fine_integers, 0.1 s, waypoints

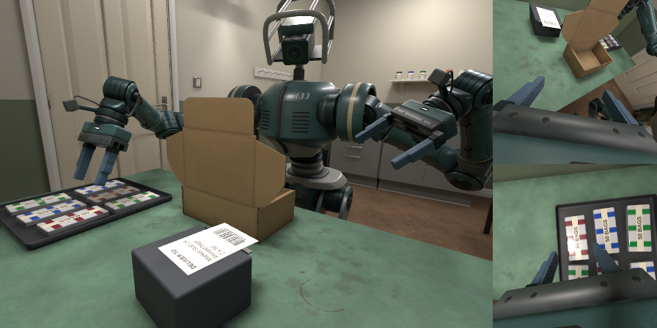R 663 -182 897, 46 5 -89, 14 -99 2, 65. L 332 330 978, 51 -65 -56, -65 -72 24, 110. Base. Camera 913 427 1070, -78 -57 -24, -59 81 2
66272,-18171,89689,-30292,-2272,-7392,6510,33238,33036,97760,22810,-7217,10442,11000,0,0,0

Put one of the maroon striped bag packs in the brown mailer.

67142,-18021,88791,-30377,-1894,-7414,6570,33241,33040,97752,22807,-7217,10438,11000,40,6,0
